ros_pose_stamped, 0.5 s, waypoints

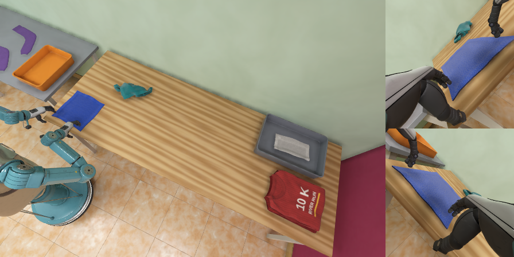R 446 -109 35, 17 3 -98, 98 13 17, 75, tips 15 1 124, 21 92 125, 4 92 125. L 457 113 35, 17 -2 -98, -98 11 -17, 74, tips 15 -2 124, 21 -91 126, 4 -91 125. Base. Camera 232 -999 1296, 43 12 -90, 42 -90 8
right_pose: {position: {x: 0.4463, y: -0.1095, z: 0.0349}, orientation: {x: 0.654, y: 0.751, z: 0.068, w: 0.054}}
right_gripper: {position: 0.0752}
right_thumb: {thumb_x: 0.0155, thumb_y: 0.0015, thumb_z: 0.1241}
right_index: {index_x: 0.0211, index_y: 0.0916, index_z: 0.1254}
right_middle: {middle_x: 0.0042, middle_y: 0.0917, middle_z: 0.1251}
left_pose: {position: {x: 0.4567, y: 0.1128, z: 0.0354}, orientation: {x: -0.666, y: 0.741, z: -0.064, w: 0.059}}
left_gripper: {position: 0.0744}
left_thumb: {thumb_x: 0.0154, thumb_y: -0.0021, thumb_z: 0.1240}
left_index: {index_x: 0.0211, index_y: -0.0915, index_z: 0.1258}
left_middle: {middle_x: 0.0039, middle_y: -0.0915, middle_z: 0.1253}
base: {forward: 0.0000, left: 0.0000, turn_left: 0.000}

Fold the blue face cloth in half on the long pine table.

right_pose: {position: {x: 0.4472, y: -0.1137, z: 0.0096}, orientation: {x: 0.651, y: 0.754, z: 0.068, w: 0.054}}
right_gripper: {position: 0.0759}
right_thumb: {thumb_x: 0.0155, thumb_y: 0.0012, thumb_z: 0.1243}
right_middle: {middle_x: 0.0042, middle_y: 0.0919, middle_z: 0.1251}
left_pose: {position: {x: 0.4561, y: 0.1078, z: 0.0096}, orientation: {x: -0.669, y: 0.739, z: -0.064, w: 0.059}}
left_gripper: {position: 0.0750}
left_thumb: {thumb_x: 0.0153, thumb_y: -0.0019, thumb_z: 0.1240}
left_index: {index_x: 0.0211, index_y: -0.0917, index_z: 0.1258}
left_middle: {middle_x: 0.0039, middle_y: -0.0917, middle_z: 0.1253}
base: {forward: 0.0000, left: -0.0002, turn_left: 0.000}
